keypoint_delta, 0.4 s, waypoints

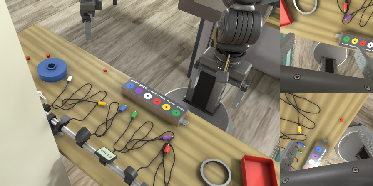R -160 562 831, -6 100 -4, -5 4 100, 110. L 224 518 480, 0 100 0, -81 0 58, 110. Base. Camera 826, 3 74 67, 100 -4 0

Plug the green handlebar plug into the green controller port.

R634537459526487481409497446 L501500500499500499499500499 B500500500
